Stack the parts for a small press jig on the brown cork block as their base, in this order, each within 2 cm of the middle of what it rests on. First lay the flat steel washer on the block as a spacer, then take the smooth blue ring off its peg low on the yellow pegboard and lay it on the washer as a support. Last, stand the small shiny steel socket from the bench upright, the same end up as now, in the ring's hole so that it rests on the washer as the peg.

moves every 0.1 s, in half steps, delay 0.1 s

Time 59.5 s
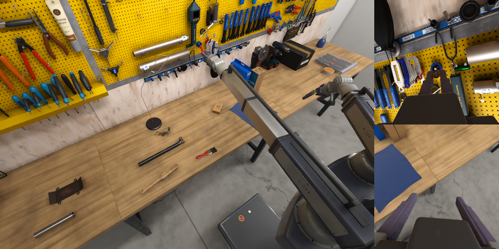C549 R697686468506588547599500488080e690630413 L526645540473523594404486476013e551630457

L504496492
L505496490
L505498490
L506498487
L508496487
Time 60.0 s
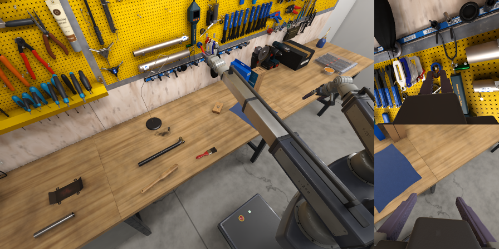C549 R697686468506588547599500488080e690630413 L527645538473523594404486476013e552630455

L509496484
L509496484
L509496482
L509496484
L509498484
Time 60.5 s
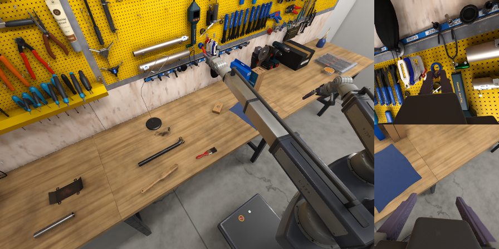C549 R697686468506588547599500488080e690630413 L530645534473523594404486476013e555630451

L507498485
L507496485
L507496485
L506496487
L503498490
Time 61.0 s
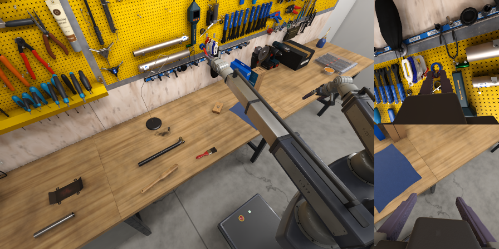C549 R697685468506588547599500488080e690630413 L532645531473523594404486476013e557630448

hold
hold
L499496498
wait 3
L506496481502502499500
L517492462502504499500
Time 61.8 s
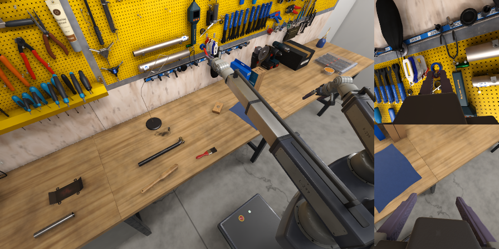C549 R697686468506588547599500488080e690630413 L533645529474523594404486476013e557630447

L527488438504508501500
L533484423506508500500
L534482414507508502500
L534482414507508502500
L526488417506510500500
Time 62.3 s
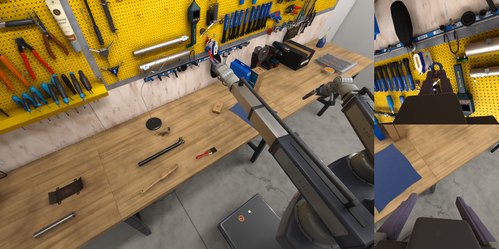C549 R697685468506588547599500488080e690630413 L539642513479519596403486481013e560630431

L515494423503512497500
L505498428501518497500
L498496433501524497500
L495494438503528497500
L494492441503528497500
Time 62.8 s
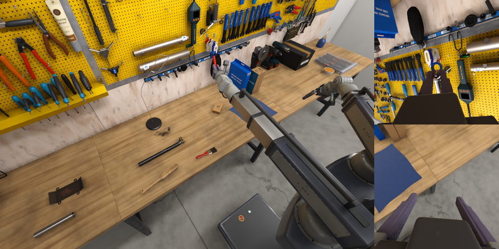C549 R697685468506588547599500488080e690630413 L542641493497517598401489499013e554630408

L494492441503528497500
L494494439502530495500
L494496439501530496500
L492496441501528496500
L494498445501528496500
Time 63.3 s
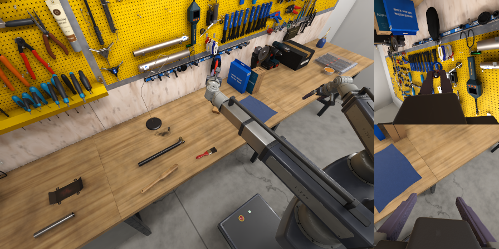C549 R697685468506588547599500488080e690630413 L540640479520516597403492521013e542630398

L494498445501528496500
L494498447499528496500
L495498449499530496500
L496496451499530496500
L496496451499528496500
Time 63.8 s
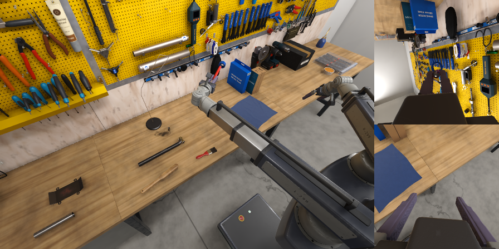C549 R697685468506588547599500488080e690630413 L538640464547516587412496548013e525630390

L498498452499528496500
L498498452499528496500
L498498456499526496500
L498498465499524496500
L499498473499518498500
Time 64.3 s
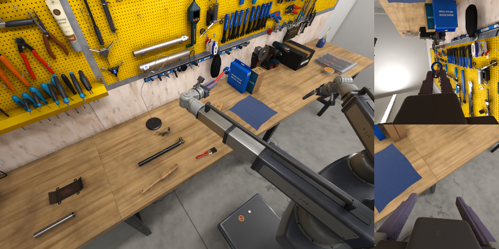C549 R697685468506588547599500488080e690630413 L538640453566516574426499567013e514630389

L500498481499512498500
L500496489
L501496496
hold
hold
hold
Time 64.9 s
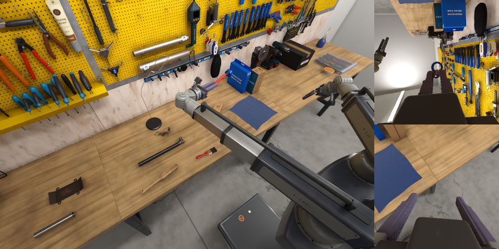C549 R697685468506588547599500488080e690630413 L537640450570516570429500571013e511630389

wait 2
R500502500 L499500498
R500508500e500510500 L499508498e498510501
R499514498e500516500 L500514500e498516501
R499522498e499524498 L500522500e499524503
R500528500e500530500 L500528500e499530503
R500536500e500538500 L499536498e498538501
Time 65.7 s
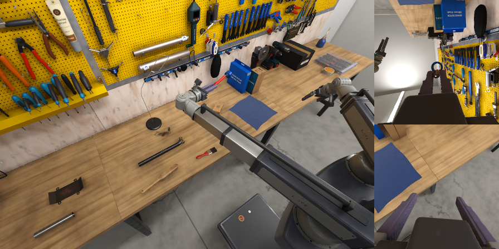C549 R697689468506588547599500488080e690635413 L537644450570516570429500571013e511635389

R500542500e500542500 L499540498e498542501
R499548498e501546502 L499548498e498546501
R499554498e502548506 L500554500e499548503
R499558498e501548508 L500556500e499548503
R500554500e502546506 L502552499e499546503
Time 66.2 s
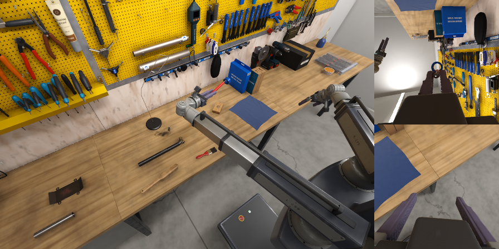C549 R697701468506589546599500488080e691647414 L537656450570517570429500571013e511647389

R502554499e501548502 L501550497e498548501
R501554497e501546502 L499550498e498546501
R499554498e501546502 L499550498e499546503
R500556500e499546503 L500552500e499546503
R500554500e501548502 L500550500e499548503
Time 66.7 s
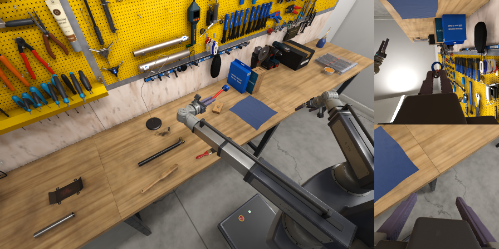C549 R697712468506589545599500488080e691657414 L537668450570517570429500571013e511657389

R500554500e501546502 L500550500e499546503
R499554498e500546500 L499550498e498546501
R499554498e501546502 L499550498e498546501
R499554498e501546502 L499550498e498546501
R500552500e500546500 L500546500e499546503
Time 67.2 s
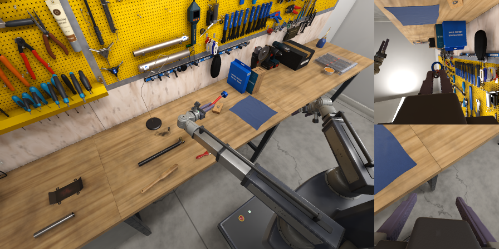C549 R697726468506589545599500488080e691672414 L537682450570518570429500571013e511672389

R500552500e500546500 L500546500e499546503
R500554500e501546502 L500548500e499546503
R500554500e501546502 L501550497e501546502
R500556500e501546502 L501552497e500546500
R499556498e501546502 L500552500e499546503
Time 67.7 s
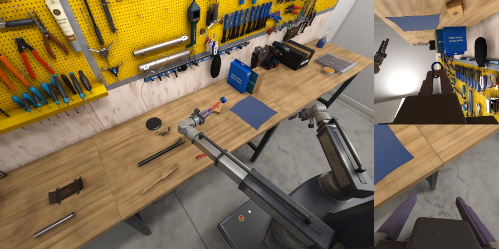C549 R697738468506589545599500488080e691682415 L537693450570517570429500571013e511682389

R499552498e499546498 L500548500e497546503
R499552498e499546498 L500546500e498546501
R502556499e501548502 L499550498e498548501
R502554499e501546502 L499550498e498546501
R500554500e500548500 L499550498e498548501
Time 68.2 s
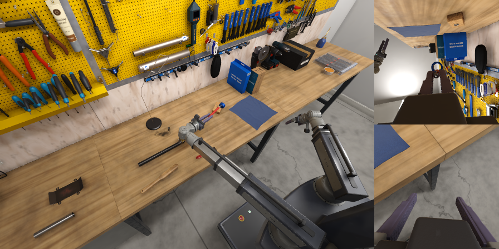C549 R697751468506589545599500488080e691697415 L537707450570518570429500571013e511697389

R499554498e500548500 L500550500e499548503
R500554500e501546502 L500550500e499546503
R500556500e501546502 L500550500e499546503
R500554500e500546500 L499548498e498546501
R499554498e500546500 L499548498e498546501
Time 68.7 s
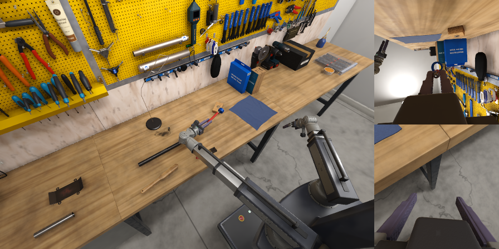C549 R697764468506589545599500488080e691709415 L537719450570518570429500571013e511709389

R499552498e499546498 L500548500e498546501
R500552500e500546500 L502548499e499546503
R500552500e500546500 L502548499e499546503
R500550500e499546498 L499546498e498546501
R499544498e500546494 L499540498e496546501
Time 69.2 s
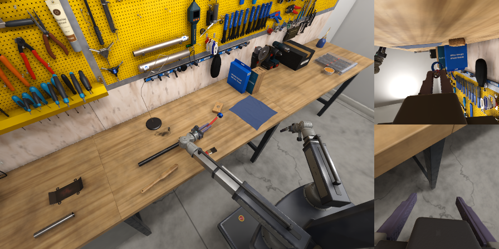C549 R697776468506589546599500488080e691722414 L537731450570517570429500571013e511722389

R499536498e500542494 L500532500e498542501
R500526500e499530496 L500524500e499530503
R500516500e500518500 L500516500e499518503
R500508500e500510500 L499508498e498510501
Re500504500 L499502498
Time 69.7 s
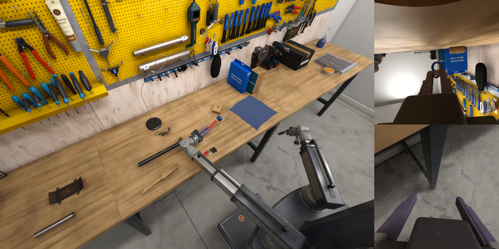C549 R697784468506588547599500488080e690729413 L537739450570516570429500571013e511729389

hold
hold
L500500500500502500500
L500504500499502503500
L500508500497500503500
L499512498497500503500
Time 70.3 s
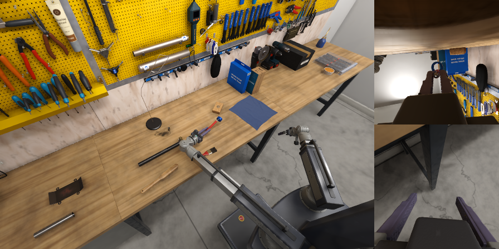C549 R697784468506588547599500488080e690729413 L537740450570517569430500571013e511729389

L499512498495500504500
L499512498495500504500
L499512498495500504500
L499512498498500505500
L500512500498500505500
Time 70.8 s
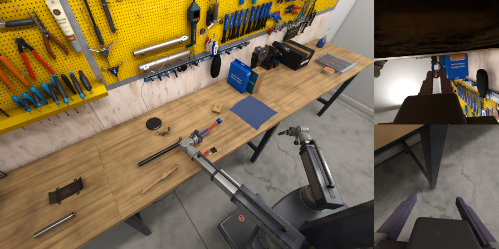C549 R697784468506588547599500488080e690729413 L537743450569523568430500571013e511729389

L500512500497500503500
L500508500496500501500
L499506498498500501500
L499504498498500501500
L499502498
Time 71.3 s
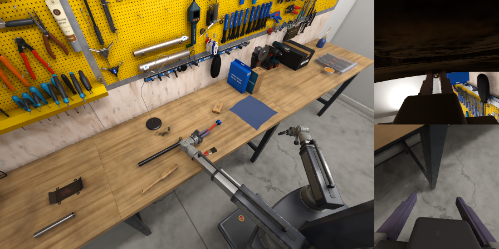C549 R697784468506588547599500488080e690729413 L537746450569527568430500571013e512729390

L500502500501500502500
L500502500501500502500
L500504500498500501500
L499504498498500501500
L499504498
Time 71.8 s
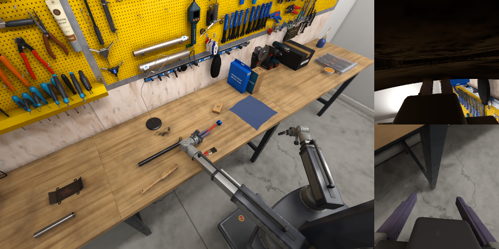C549 R697784468506588547599500488080e690729413 L537747450568529567430500571013e512729390

L500502500499500503500
hold
L502500499500500500500
hold
hold
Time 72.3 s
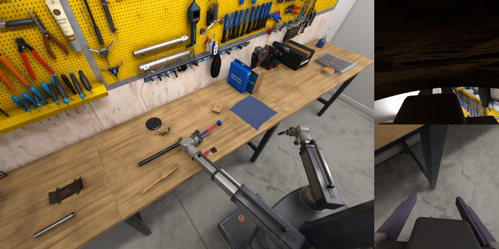C549 R697784468506588547599500488080e690729413 L537748450568530567430500571013e512729390

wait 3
L500498500
hold
hold
L505498496
L509498490500498500500
L511498490
L507498491
L504498492
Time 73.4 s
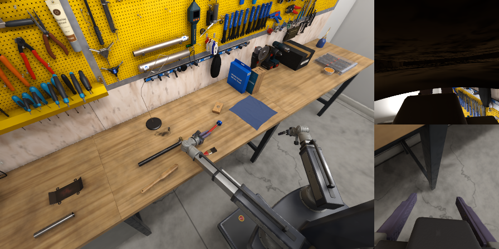C549 R697784468506588547599500488080e690729413 L539748449567530568429500571013e514729388

L499498492
L495498491
L490498491
L487498488
L487498486
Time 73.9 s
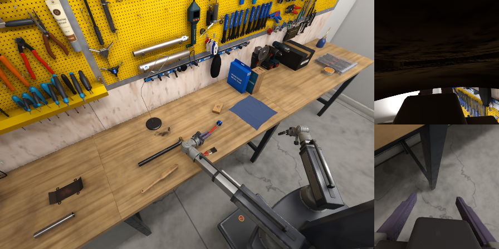C549 R697784468506588547599500488080e690729413 L538748447567530568429500570013e514729387

L486498484
L483498483
L483498483
L487498486
L490498489
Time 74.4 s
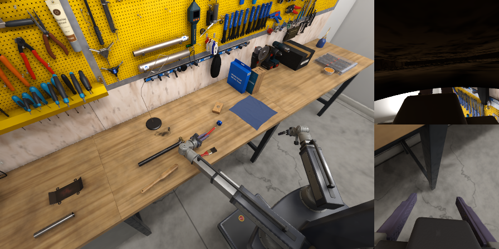C549 R697784468506588547599500488080e690729413 L534748443567530568429500570013e510729383

L493498492
hold
hold
hold
L500500500
L500504500498500501500
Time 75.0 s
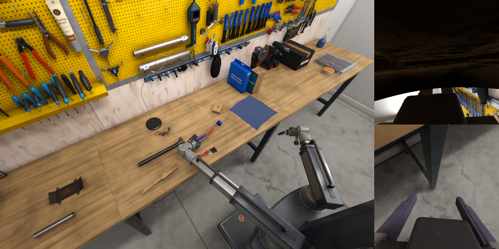C549 R697784468506588547599500488080e690729413 L533748441567530568429500571013e509729382

L500508500497500503500
L500508500497500503500
L499508498497500503500
hold
L500502500
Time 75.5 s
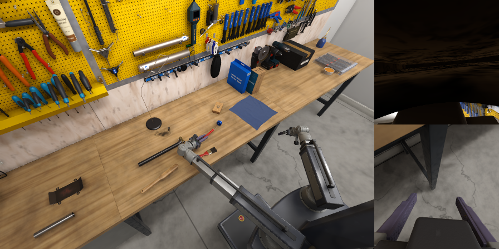C549 R697784468506588547599500488080e690729413 L533750441566534567429500571013e509729382

L500502500498500501500
L500504500
L500500500500500500500
hold
hold
hold
hold
hold
L500498500
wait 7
L500498500500500500540
L500498500500500500540
L500498500500500500540
L500498500500500500540
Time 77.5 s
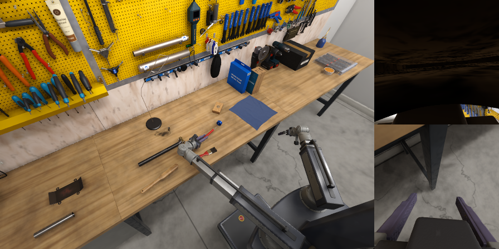C549 R697784468506588547599500488080e690729413 L533750441566534567429500571013e509729382

L500498500500500500540
hold
hold
hold
hold
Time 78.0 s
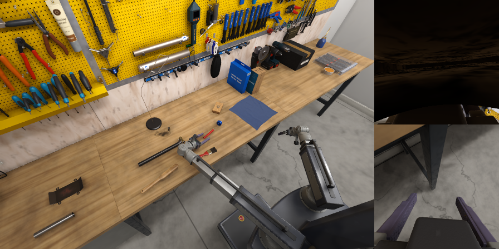C549 R697784468506588547599500488080e690729413 L533750441566534567429500571053e509729383

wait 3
R500496500 L499496498
R500484500e500486500 L499484498e500486500
R500466500e500468500 L500466500e500468500
R499450498e499456496 L500450500e500456500
R499442498e500452494 L500442500e499452498
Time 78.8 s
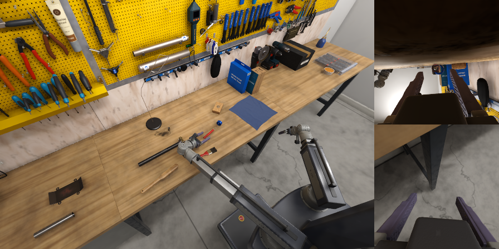C549 R697780468506588547599500488080e690726414 L533746441566534567429500571053e509726382

R500440500e499452492 L500442500e499452498
R500444500e499452498 L500446500e500452500
R500456500e502456506 L499458498e502456499
hold
L500494500
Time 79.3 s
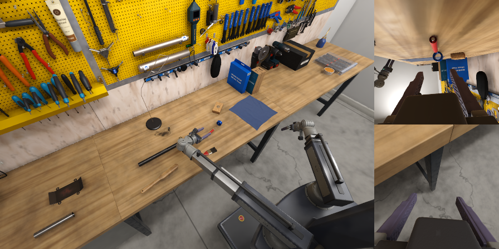C549 R697768468506588547599500488080e690712414 L532734441566534567429500571053e509712382

hold
hold
hold
L507502508498498501500
L517508519494496502500
L528516531491494505500
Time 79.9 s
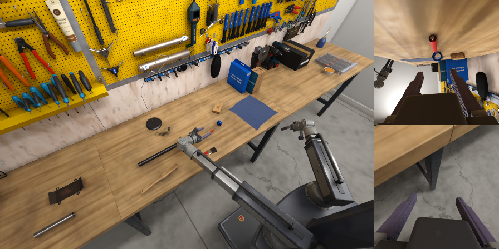C549 R697768468506588547599500488080e690713414 L534735443565535567428501570053e511713384

L535520539489494506500
L539522544489492506500
L540522543490492508500
L542522542490490508500
L542522542490490508500
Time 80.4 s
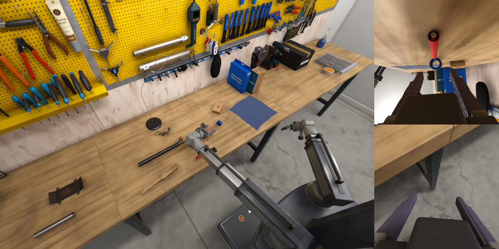C549 R697768468506588547599500488080e690713414 L544741454559545568424503564053e523713392

L542520542493490509500
L542520541493492509500
L541518539493492509500
L539516539493492509500
L537514538494494506500
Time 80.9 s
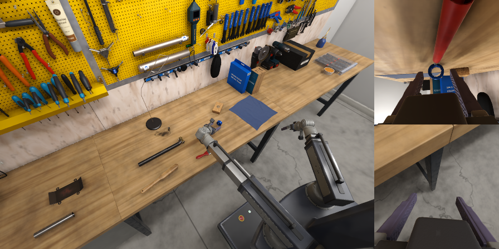C549 R697768468506588547599500488080e690713414 L555746464550553569419501558053e537713400

L531512536494498506500
L521510529
L514506521497500503500
hold
hold
